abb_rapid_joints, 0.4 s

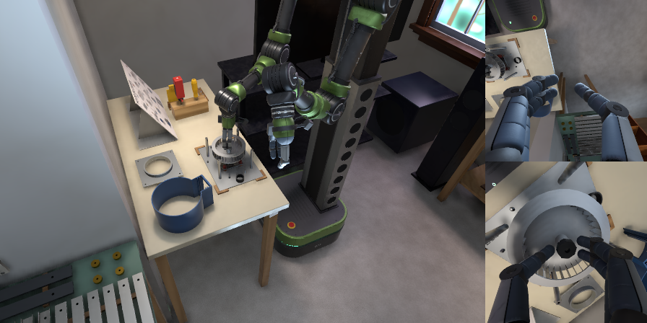R joints -29 13 73 -12 -106 -33, 481 0 915, 14 25 -96, 47 83 29, 34, tips 0 -26 146, 12 24 147, -12 25 146. L joints 19 16 120 -35 -107 -141, 483 421 1209, 0 0 -100, 23 97 0, 25, tips 0 22 146, 12 -20 147, -12 -20 147. Torso joints 823. Base. Camera 852 984 1867, -29 -64 -71, -91 40 1
T_ROB_R: MoveAbsJ [-29.1,12.6,73.5,-12.3,-105.6,-32.7], vmax, fine, tool0;
T_ROB_R: g_MoveTo 33.7;
T_ROB_R: Set_thumb [0.0,-26.2,145.7];
T_ROB_R: Set_index [11.5,24.4,146.5];
T_ROB_R: Set_middle [-11.5,24.7,146.1];
T_ROB_L: MoveAbsJ [18.8,15.5,119.7,-34.7,-107.5,-141.0], vmax, fine, tool0;
T_ROB_L: g_MoveTo 24.9;
T_ROB_L: Set_thumb [0.0,21.7,146.0];
T_ROB_L: Set_index [11.5,-20.2,146.9];
T_ROB_L: Set_middle [-11.5,-20.4,146.6];
Set_torso [823.1];
Set_base [0.0,0.0,0.0];

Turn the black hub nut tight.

T_ROB_R: MoveAbsJ [-29.3,12.4,73.8,-23.4,-85.3,-91.5], vmax, fine, tool0;
T_ROB_R: g_MoveTo 33.5;
T_ROB_R: Set_thumb [0.0,-26.1,145.8];
T_ROB_R: Set_index [11.5,24.2,146.4];
T_ROB_R: Set_middle [-11.5,24.8,146.1];
T_ROB_L: g_MoveTo 25.1;
T_ROB_L: Set_thumb [0.0,22.4,145.8];
T_ROB_L: Set_index [11.5,-20.1,146.9];
T_ROB_L: Set_middle [-11.5,-21.0,146.6];
Set_base [-0.1,0.0,0.0];
